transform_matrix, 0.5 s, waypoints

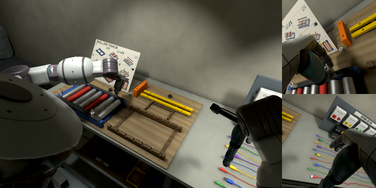R 635 -257 320, 0 0 -100, 100 0 0, 119, tips 21 -14 152, 30 130 154, 6 130 155. L 712 471 124, -6 15 -99, -87 -48 -3, 8, tips 21 -43 152, 30 -72 154, 6 -73 154. Base. Camera 128 -288 795, 59 55 -59, 72 -70 6
right matrix: 0.000 1.000 0.001 0.635 1.000 0.000 0.000 -0.257 0.000 0.001 -1.000 0.320; gripper: 0.119; thumb: 0.021 -0.014 0.152; index: 0.030 0.130 0.154; middle: 0.006 0.130 0.155
left matrix: 0.482 -0.874 -0.056 0.712 -0.862 -0.485 0.152 0.471 -0.159 -0.025 -0.987 0.124; gripper: 0.008; thumb: 0.021 -0.043 0.152; index: 0.030 -0.072 0.154; middle: 0.006 -0.073 0.154
base: 0.000 0.000 0.000

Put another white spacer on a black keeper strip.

right matrix: 0.000 1.000 0.000 0.635 1.000 0.000 0.000 -0.256 0.000 0.000 -1.000 0.320
left matrix: 0.482 -0.874 -0.055 0.712 -0.861 -0.485 0.152 0.471 -0.160 -0.026 -0.987 0.089; gripper: 0.010; thumb: 0.021 -0.042 0.152; index: 0.030 -0.073 0.154; middle: 0.006 -0.074 0.154
